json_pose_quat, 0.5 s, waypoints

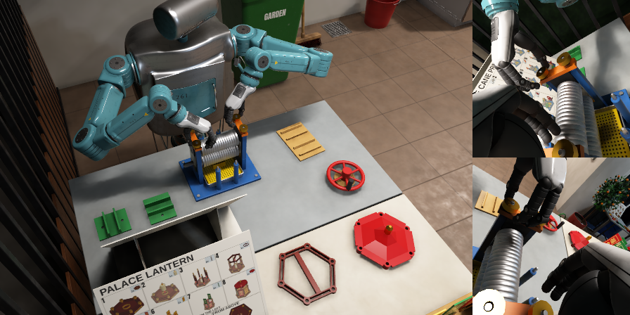R 450 -72 231, 0 0 -100, 50 87 0, 39, tips 11 14 125, 21 68 125, 4 69 125. L 393 77 231, 0 0 -100, -50 87 0, 39, tips 15 -14 125, 21 -68 125, 4 -69 125. Base. Camera 1345 -328 1246, -59 25 -76, 40 92 0
{"right": {"position": [0.450, -0.072, 0.231], "rotation": [0.001, -0.258, -0.966, 0.000], "gripper": 0.039, "thumb": [0.011, 0.014, 0.125], "index": [0.021, 0.068, 0.125], "middle": [0.004, 0.069, 0.125]}, "left": {"position": [0.393, 0.077, 0.231], "rotation": [0.002, 0.258, -0.966, 0.000], "gripper": 0.039, "thumb": [0.015, -0.014, 0.125], "index": [0.021, -0.068, 0.125], "middle": [0.004, -0.069, 0.125]}, "base": [0.000, 0.000, 0.000]}

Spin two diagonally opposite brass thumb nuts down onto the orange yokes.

{"right": {"position": [0.439, -0.052, 0.231], "rotation": [0.002, -0.259, -0.966, 0.000], "gripper": 0.029, "thumb": [0.017, 0.025, 0.124], "middle": [0.004, 0.068, 0.125]}, "left": {"position": [0.410, 0.059, 0.231], "rotation": [0.001, 0.256, -0.967, 0.000], "gripper": 0.030, "thumb": [0.014, -0.025, 0.124], "index": [0.021, -0.068, 0.126]}}
